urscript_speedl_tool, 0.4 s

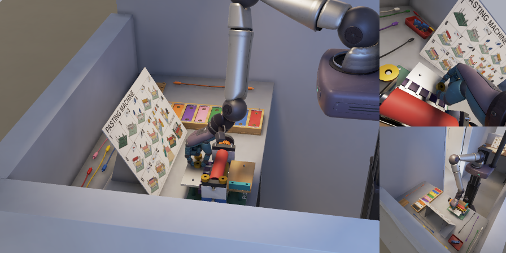R -2 1067 1430, 0 100 0, -98 0 20, 9, tips 15 31 124, 16 65 125, 7 44 70, -10 40 62, -21 40 56. Base. Camera 1156, -1 54 84, 100 3 0

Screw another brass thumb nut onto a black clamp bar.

speedl(in_tool([-0.117, -0.059, -0.121, 0.00, 0.00, 0.00]), a=5)
rq_move(255)
set_thumb([0.000, 0.000, 0.000])
set_index([0.000, 0.000, 0.000])
set_middle([0.000, 0.000, -0.008])
set_ring([0.000, 0.001, -0.008])
set_little([-0.002, 0.001, -0.006])
set_base([0.000, 0.000, 0.000])
